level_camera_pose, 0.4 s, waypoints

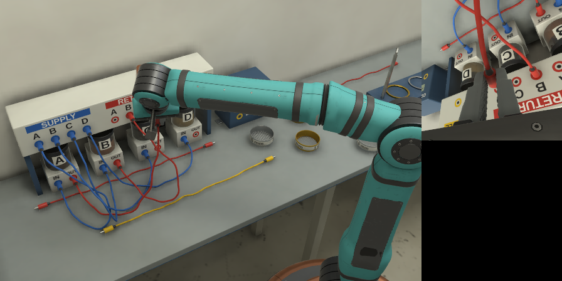R -139 791 959, -7 87 49, -99 1 -16, 12. Camera 1056, 0 67 74, 100 -1 0
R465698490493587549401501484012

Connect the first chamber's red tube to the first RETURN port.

R441706495477586544412500453000
